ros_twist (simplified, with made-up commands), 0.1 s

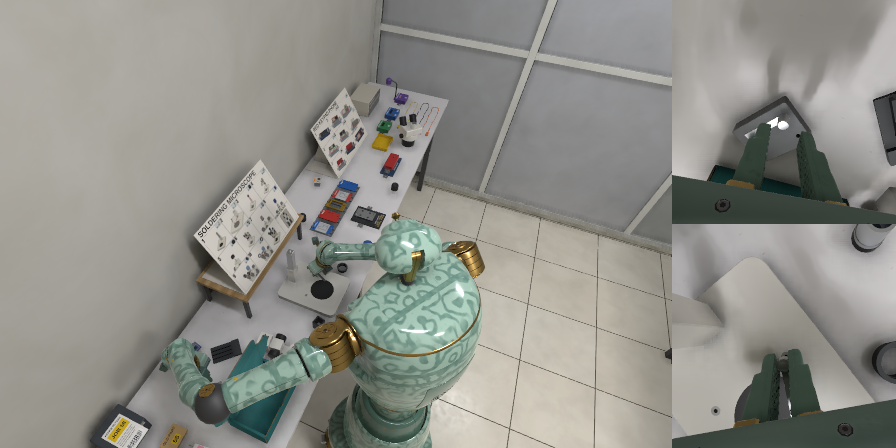R 511 4 60, 34 4 -94, 10 -99 0, 10. L 339 558 61, -15 -12 -98, 61 -79 0, 26. Base. Camera -325 511 1443, 54 -39 -75, -57 -82 1

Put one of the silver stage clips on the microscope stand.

right_twist: {linear: {x: 0.002, y: 0.001, z: -0.012}, angular: {x: 0.00, y: 0.00, z: 0.04}}
right_gripper: {position: 0.000}
left_twist: {linear: {x: 0.000, y: 0.000, z: 0.000}, angular: {x: 0.00, y: 0.00, z: 0.00}}
left_gripper: {position: 0.026}
cmd_vel: {linear: {x: 0.000, y: 0.000}, angular: {z: 0.00}}
